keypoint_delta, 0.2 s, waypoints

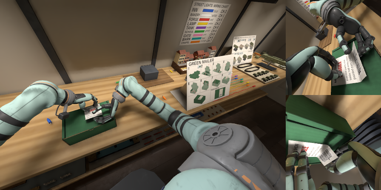R -181 405 257, -93 7 -35, 29 74 -61, 13, tips 13 26 104, 18 52 105, 3 53 105. L -222 421 308, 5 100 6, -61 8 -79, 22, tips 13 -22 105, 17 -56 105, 4 -57 106. Base. Head -35 39. Camera 1364, 6 71 70, 100 -8 0

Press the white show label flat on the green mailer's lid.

R500500500501504498499497503t500501500i499500500m500500500 L498509505497500497502499504t500501500i500500500m500500500 B500500500
